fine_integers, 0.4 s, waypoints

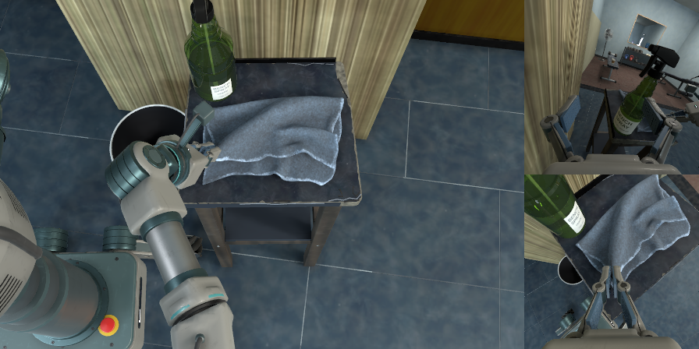R 375 196 828, 36 44 -82, 77 -63 0, 2. L 292 486 958, 98 -21 -7, -18 -95 27, 96. Camera 464 -155 1717, 0 33 -95, 100 -3 -1
37464,19582,82814,-25047,-11875,-7865,205,29209,48633,95837,20871,675,18882,9599

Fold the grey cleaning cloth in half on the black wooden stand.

37004,18142,80978,-25680,-11008,-7988,157,29221,48641,95824,20864,669,18903,9600
